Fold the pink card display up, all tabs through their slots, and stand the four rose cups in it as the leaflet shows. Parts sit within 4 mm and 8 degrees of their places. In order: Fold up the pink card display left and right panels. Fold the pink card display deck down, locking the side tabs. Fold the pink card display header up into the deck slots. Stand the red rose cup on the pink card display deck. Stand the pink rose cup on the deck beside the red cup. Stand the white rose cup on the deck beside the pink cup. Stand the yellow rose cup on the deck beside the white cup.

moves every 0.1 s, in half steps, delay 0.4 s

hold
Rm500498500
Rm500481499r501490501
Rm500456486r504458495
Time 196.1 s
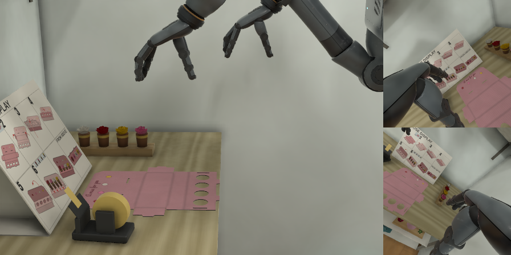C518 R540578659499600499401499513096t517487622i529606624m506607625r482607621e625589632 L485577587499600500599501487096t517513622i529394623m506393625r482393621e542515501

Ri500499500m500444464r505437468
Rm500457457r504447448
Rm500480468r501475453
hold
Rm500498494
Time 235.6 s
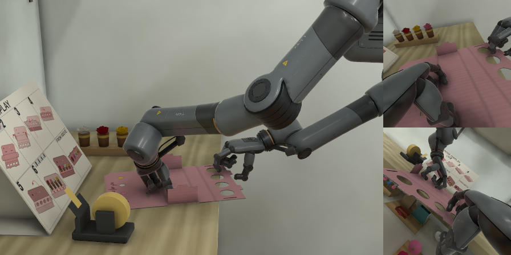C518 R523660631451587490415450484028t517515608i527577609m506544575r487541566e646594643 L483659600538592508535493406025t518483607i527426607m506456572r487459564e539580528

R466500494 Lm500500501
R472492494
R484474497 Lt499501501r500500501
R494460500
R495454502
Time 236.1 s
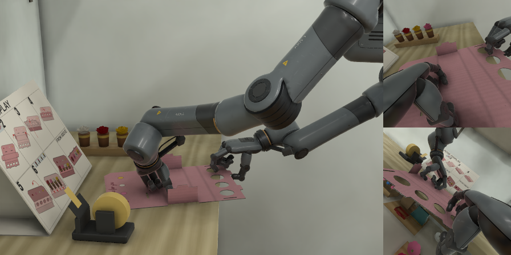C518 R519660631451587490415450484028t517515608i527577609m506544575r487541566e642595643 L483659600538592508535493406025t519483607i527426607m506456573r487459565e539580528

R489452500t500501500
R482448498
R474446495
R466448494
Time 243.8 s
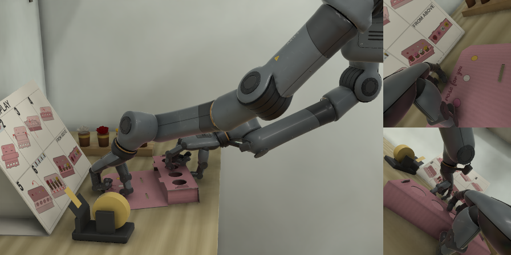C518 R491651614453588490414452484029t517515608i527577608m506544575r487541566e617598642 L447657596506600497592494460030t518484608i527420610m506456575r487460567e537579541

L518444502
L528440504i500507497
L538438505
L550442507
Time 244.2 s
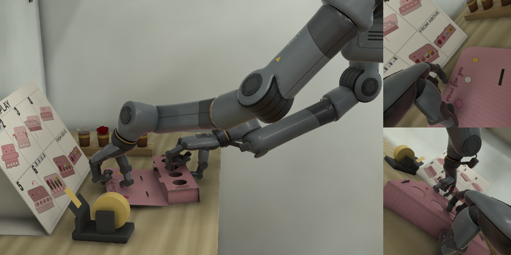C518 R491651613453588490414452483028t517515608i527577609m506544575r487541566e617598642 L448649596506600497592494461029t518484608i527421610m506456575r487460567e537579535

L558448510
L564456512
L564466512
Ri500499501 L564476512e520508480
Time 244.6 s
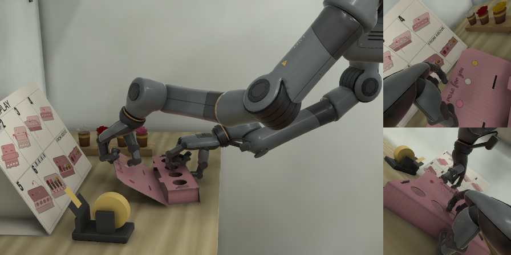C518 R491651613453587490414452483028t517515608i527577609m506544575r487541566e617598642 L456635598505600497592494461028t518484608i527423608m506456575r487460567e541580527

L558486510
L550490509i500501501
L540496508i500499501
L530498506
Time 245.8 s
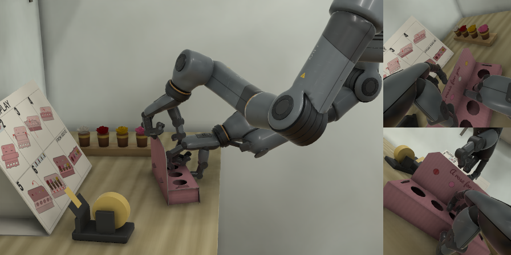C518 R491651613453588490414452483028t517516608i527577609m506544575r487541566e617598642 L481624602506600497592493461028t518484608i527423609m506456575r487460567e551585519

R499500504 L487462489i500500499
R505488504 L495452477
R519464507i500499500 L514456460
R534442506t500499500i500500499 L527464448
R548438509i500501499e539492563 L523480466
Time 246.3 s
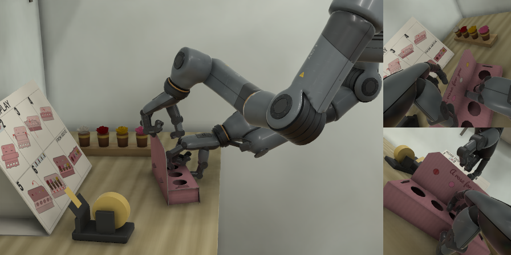C518 R491651613453588490414452483028t517516608i527577609m506544575r487541566e617598644 L480621602506600497592493461028t518484608i527424609m506456575r487460567e549584519

R552446508e541490553 L510494489
R532468505e527494531
Re507498509
hold
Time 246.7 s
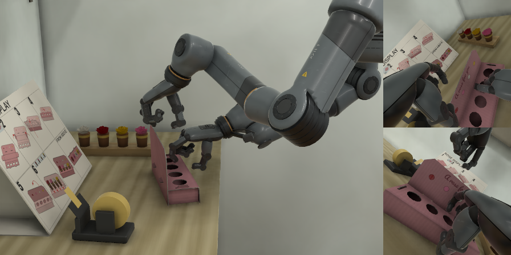C518 R496642615454588491413453483027t517516608i527576610m506544575r487541566e623597655 L483612593506600497592493461028t518484608i527423609m506456575r487460567e552583512

hold
hold
hold
L502498501
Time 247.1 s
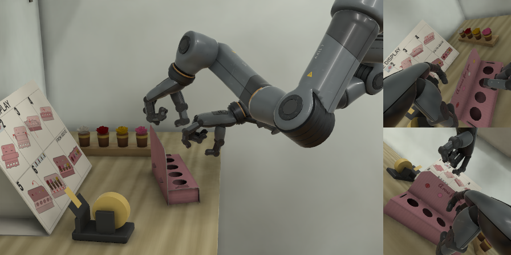C518 R502637616454588491413453483028t517515608i527577609m506544575r487541566e627596659 L483612593506600497592493461028t518484608i527423609m506456575r487460567e552583512

R502498501 L502498501
hold
L503500499
hold
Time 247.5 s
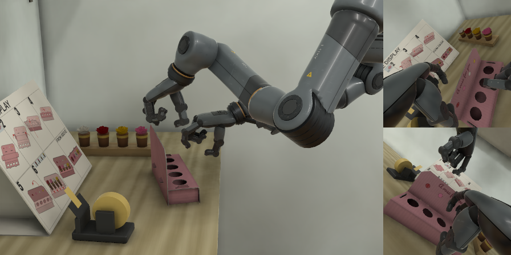C518 R502637616454588491413453483028t517515608i527577609m506544575r487541566e627596659 L484611593506600497592493461028t518484608i527423609m506456575r487460567e552583512

hold
hold
Rt500498504i500504506
Rt500491512i501513513
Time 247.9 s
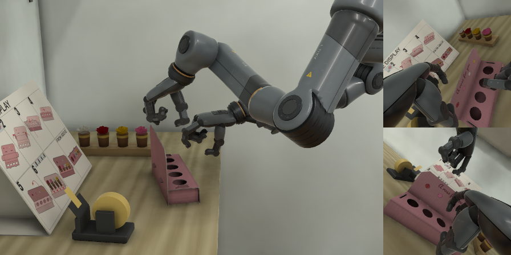C518 R502636616454588491413453483028t517515608i527577609m506544575r487541566e627596659 L484611593506600497592493461028t518484608i527423609m506456575r487460567e552583512

Rt500480515i502522514
Rt500477510i502520508
Rt500481502
Rt500490499i501506499
hold
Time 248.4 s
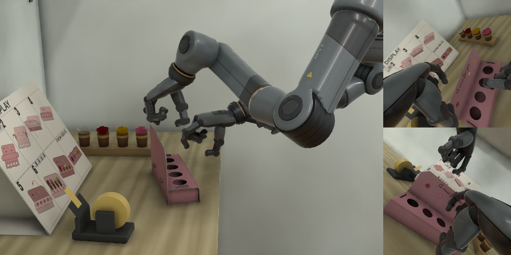C518 R502636616454588491413453483038t517510616i527587620m506544575r487541566e627596659 L484611593506600497592493461028t518484608i527423609m506456575r487460567e552583512

hold
Ri500501500
hold
R497494508498504499500t500503501i499491502 L496494494
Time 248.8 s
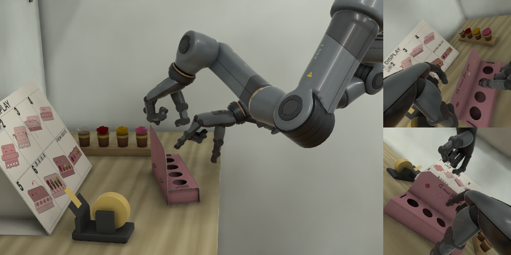C518 R502636616454588491413453483070t517487622i529605624m506544575r487541566e627596659 L484611593506600497592493461028t518484608i527423609m506456575r487460567e552583512

R485476537496516494500t500508502i499485502 L480474478
R471456564493528491500t500511502i499485501 L467456461
R463448574491534488500t500510501i499490500 L461448454
R464448576489536488500t500511500i499491500 L462452457
R464446576489536488500t500510500i499490500 L478470473
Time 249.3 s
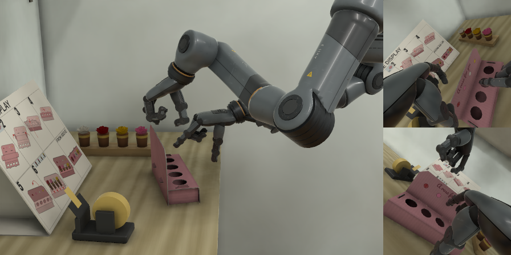C518 R501634620455589492412455489064t517490623i528597625m506544575r487541566e626596660 L482609591506600497592493461028t518484608i527423609m506456575r487460567e552582511

R466446577492534487500t500510500i499491500e454500503
R466448577491534488500t500510500i500497500e448498503 Le498494495
R464448576491536488500t500502500i500497500
R464448576491536488500t501513499i499485497m500500498r500500498
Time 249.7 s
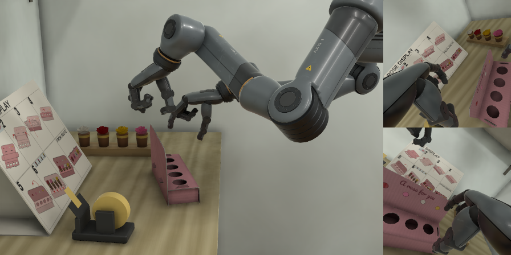C518 R493623636462592495408463516043t517504624i527583625m506544575r487541566e620596661 L475600582506600497592493461028t518484608i527423609m506456575r487460567e548579507

R465448575491534488500t500501500i500499500m500500501r500499500e433488504
R464448576491534488500t499502500m500500501e426478523
R467452569491532488500t499498500m500500501e430474528
R481470542i500503500r500500501
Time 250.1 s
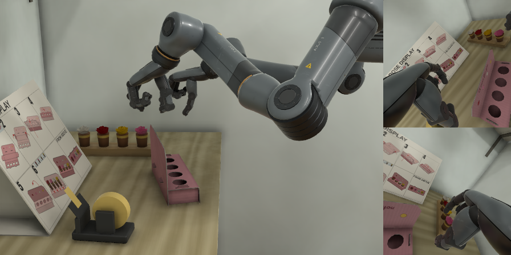C518 R486611654470595497413473542031t517512624i526575625m506544574r487541566e608596661 L475599583506600497592493461028t518484608i527423609m506456575r487460567e548578507

R495490513499506497500
hold
hold
hold
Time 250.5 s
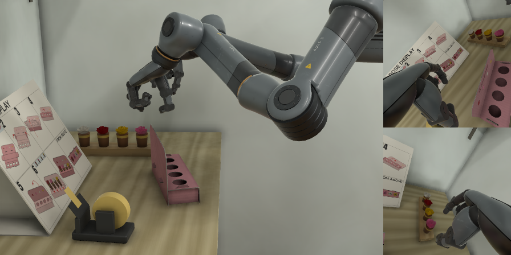C518 R479602667476597497422483560030t517515624i526578625m506544575r487540566e595591665 L475599583506600497592493461028t518484608i527423609m506456575r487460567e548578507

hold
R497502501 L497502501
hold
R500500500
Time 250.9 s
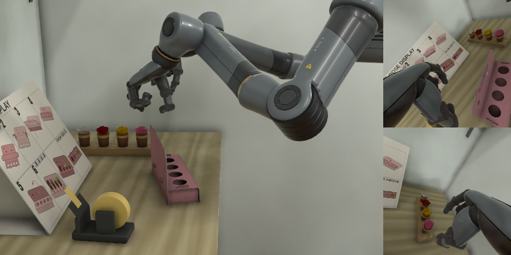C518 R480602667477597497423483561030t517515624i526578625m506544575r487540567e594591665 L475599582506600497592493461028t518484608i527423609m506456575r487460567e548578507

hold
hold
R500500500 B502500501
B510500507
B524500518
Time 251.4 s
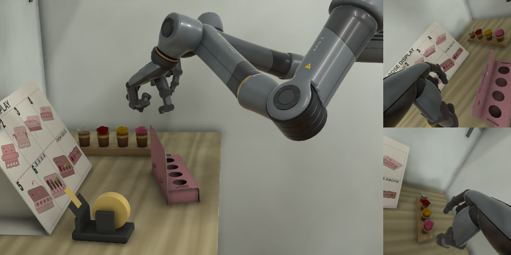C518 R479602667477597497422483561030t517515624i526578625m506544575r487540567e594591665 L475600582506600497592493461028t518484608i527423609m506456575r487460567e548578507

B538501532
R487508500 L487508500 B547503544
B550503547
R496502494 B548503543
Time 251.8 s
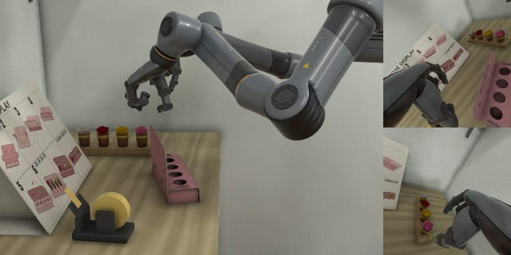C518 R476601668476597497422483561030t517515624i526578625m506544575r487540567e589591666 L472599583506600497592494461028t518484608i527423609m506456575r487460567e543578508

B540503534
B527502525
R509494503 B511502511
L508494503
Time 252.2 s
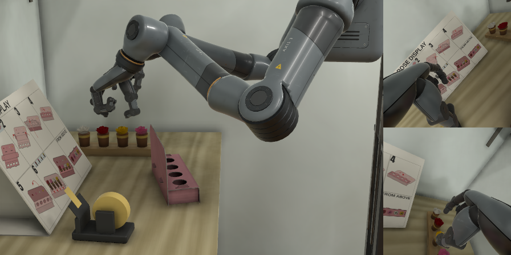C518 R445603656478597494416484552030t517515624i526578625m506544575r487540567e560591667 L450600571507600497596492472028t518484608i527423609m506456575r487460567e533578505

hold
hold
L497502501
hold
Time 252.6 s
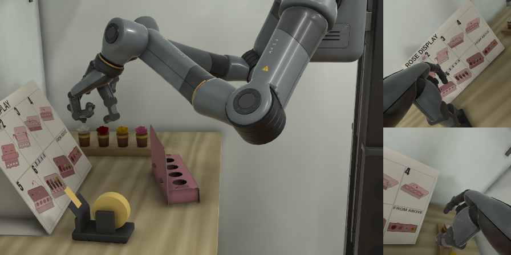C518 R435603650478597493414484547030t517515624i526578625m506544575r487540567e550591666 L445600565507600498597492476028t518484608i527423609m506456575r487460567e530578503

hold
hold
hold
hold
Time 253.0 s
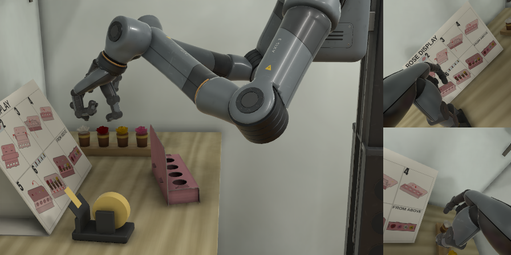C518 R436603651478597493414483548030t517515624i526578625m506544575r487540567e550591667 L445600566507600498597493476028t518484608i527423609m506456575r487460567e530578503

R496516528498512495500 B500500500
R494530557495524490500
R496536566493528489500
R497536567493528489500
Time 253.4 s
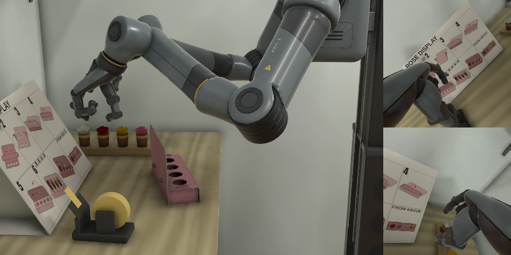C518 R437602651477597493414483548030t517515624i526578625m506544575r487540567e550591667 L446599567507600498597493476028t518484608i527423609m506456575r487460567e529578503

R496542564495526490500
R496552560495526490500
R497566539496518492500
R500574519
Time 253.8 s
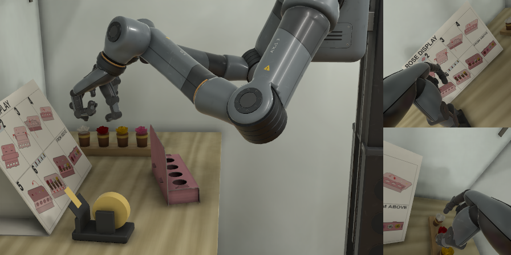C518 R436610664484598493424493564030t517515624i526578625m506544575r487540567e548591666 L445600567507600498597493476028t518484608i527423609m506456575r487460567e529578503

R502550507
R502516501
hold
hold
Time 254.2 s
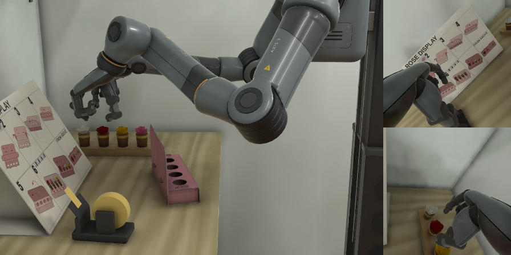C518 R435624673489599491433499574030t517515624i526578625m506544575r487540567e547590666 L445600567507600498597493476028t518484608i527423609m506456575r487460567e529578503

R500500500500502500500
R500500500
R493510508t500496500i500503500
R483530519
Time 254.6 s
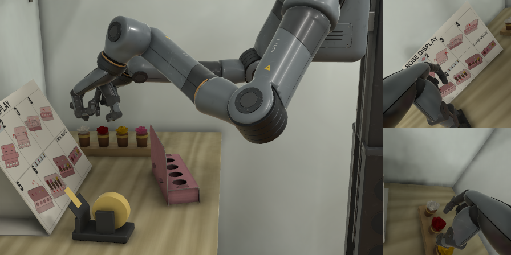C518 R435626673488599492433498574030t517515624i526578625m506544575r487540567e547590666 L445600566507600498597493476028t518484608i527423609m506456575r487460567e529578503

R481544523t500497500
R489548513e493494508
R496546505
R500544500
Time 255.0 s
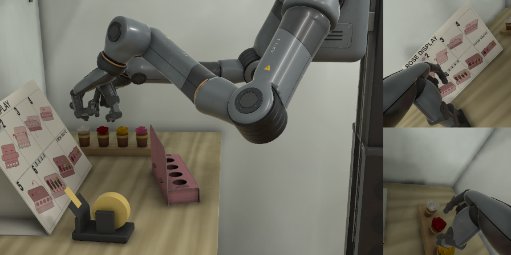C518 R433629675489599492433498574033t517512624i527580625m506544575r487540567e546590666 L445600566507600498597493476028t518484608i527423609m506456575r487460567e529578503

R501532498
R501516498
hold
hold
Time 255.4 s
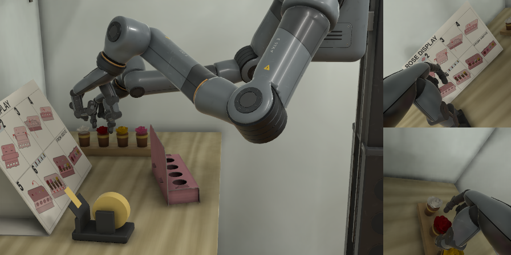C518 R432639677489599492433499574034t517511624i527581625m506544575r487540567e545589667 L445600567507600498597493476028t518484608i527423609m506456575r487460567e529578503

hold
hold
hold
R502498501
hold
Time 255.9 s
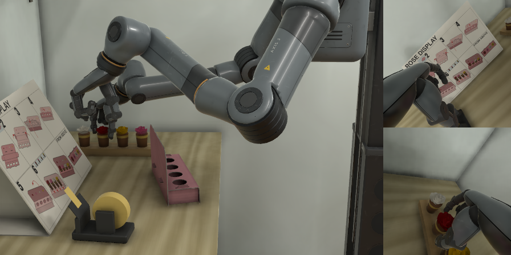C518 R432641677488599492433498574034t517511624i527581625m506544575r487540567e545589666 L445600567507600498597493476028t518484608i527423609m506456575r487460567e529578503

R502498501
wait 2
Rt500503500i500497500
Rt500506500i499495500
hold
Rt500504500i499495500
Rt500503500i499495500
Rt500503500i499494500
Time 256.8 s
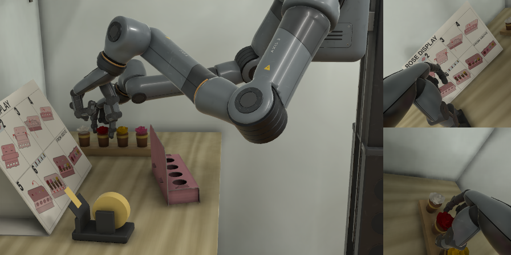C518 R432641677488599492433498574031t517513624i526579625m506544575r487540567e545589666 L445600567507600498597493476028t518484608i527423609m506456575r487460567e529578503

Rt500504500i499494500
Rt500504500i499494500
Rt500505500i499494500
Rt501503499i500496499
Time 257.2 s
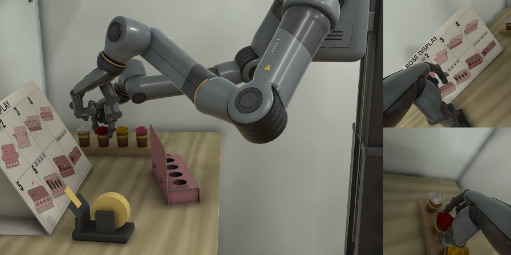C518 R432641677488599492433498574023t517518624i526572625m506544575r487540567e545589666 L445600567507600498597493476028t518484608i527423609m506456575r487460567e529578503

Rt501508499i499492498m500500498r500500498
Rt501512497i499488496m500500497r500500497
R500496500m500500497
R500474500t502514498i499487497m500500497r500500497
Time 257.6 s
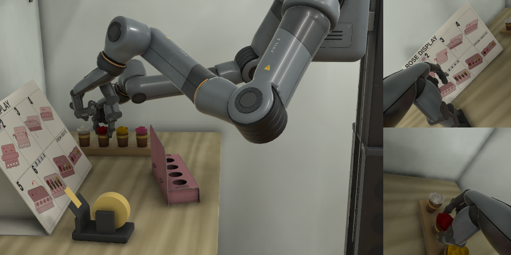C518 R432641677488599492433498574020t516520624i525569626m506544575r487540567e545589666 L445600567507600498597493476028t518484608i527423609m506456575r487460567e529578503

R500446500i499488497m500500497r500500497
R498414499t503513498m500500497r500500497
R502390501
R529396496m500500497r500500497
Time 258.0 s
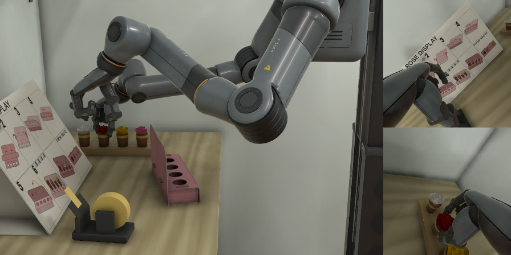C518 R432639677488599492433498574018t515521623i525567625m506544572r487540564e545589667 L445600567507600498597493476028t518484608i527423609m506456575r487460567e529578503

R563416489501498498500e538516512
R595444483e569526510
R616466478500498500500m500500497r500501498
R623480470500496500500
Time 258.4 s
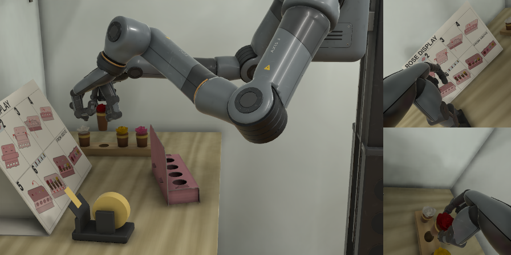C518 R434618677488599492433498574018t516521624i525568625m506544568r487540560e546589668 L445600566507600498597493476028t518484608i527423609m506456575r487460567e529578503

R620484456
R601492430m500501498r500501499e581514480
R580502407499498497500
R560510390e536504481
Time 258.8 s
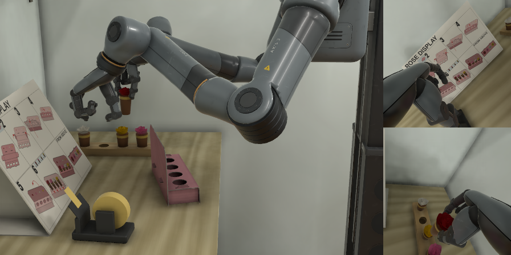C518 R458609672487599492432497573018t516521624i525568625m506544565r487541558e565595668 L445600567507600498597493476028t518484608i527423609m506456575r487460567e529578503

R547514381499498497500e516500491
R541516379501496498500e504502482
R540516376e490502486
R540516376e484504479
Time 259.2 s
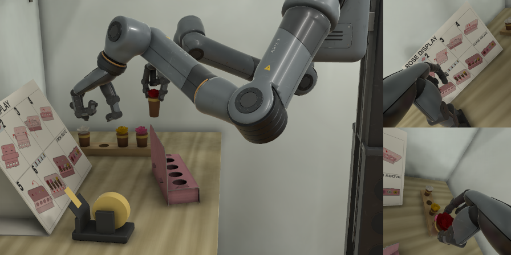C518 R476608653488599492431498572018t516521624i525568625m506545563r487542557e579597663 L445600567507600498597493476028t518484608i527423609m506456575r487460567e529578503

R538514380498498499500e488504462
R539514378e493504447
R539514378498496499500e494502440
R540514381e494500439
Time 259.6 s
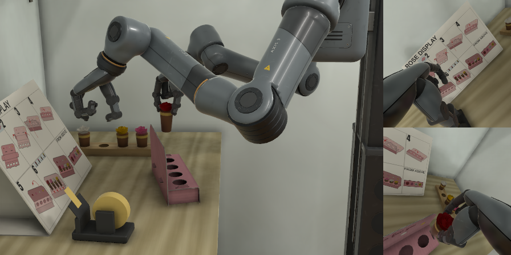C518 R485612626488599492430497571018t516521624i525568625m506545563r487542557e578598660 L445600567507600498597493476028t518484608i527423609m506456575r487460567e529578503

R538514388e494496439
R522508431
R508502477
hold
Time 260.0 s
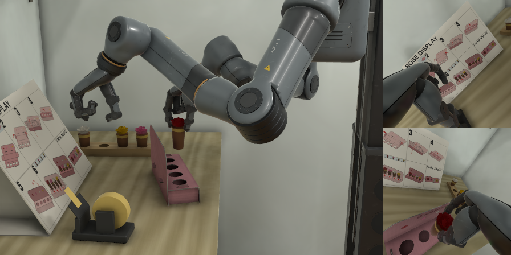C518 R494615599488599492428497570018t516521624i525568625m506545563r487542557e577598647 L445600566507600498597493476028t518484608i527423609m506456575r487460567e529578503

R499500504498498499500
R499500502
R498504499
R489526500
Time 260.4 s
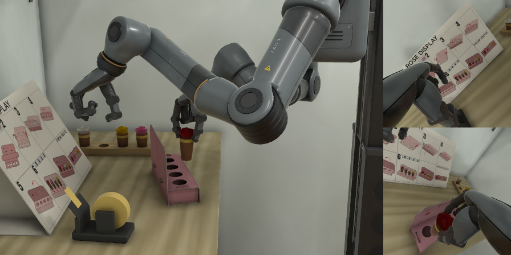C518 R497616590489599491428498570018t516521624i525568625m506545563r487542557e576598642 L445600566507600498597493476028t518484608i527423609m506456575r487460567e529578503

R480548503
R479554505t504513497i499487496r500501500
R483552505
R490546503500500500500
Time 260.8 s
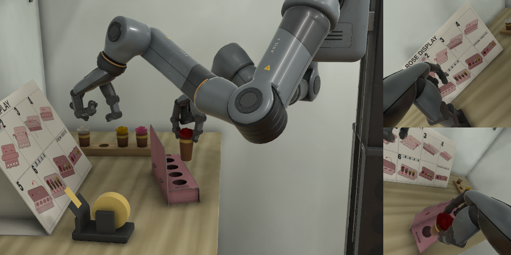C518 R496618590489599491428498569018t516521624i525568625m506545563r487542557e576598643 L445600566507600498597493476028t518484608i527423609m506456575r487460567e529578503

R497540501
R502538501
R502536501e499500510
R500532500
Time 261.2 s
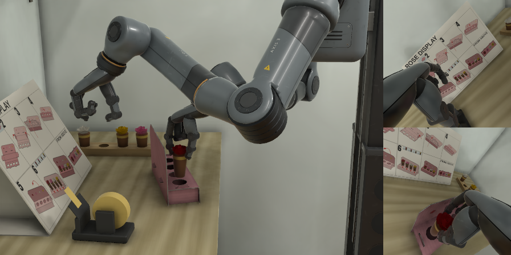C518 R492630591489599491428498569019t517521623i525567625m506545563r486543557e576598644 L445600567507600498597493476028t518484608i527423609m506456575r487460567e529578503

R500530500
R500528500
R500524500
R500514500
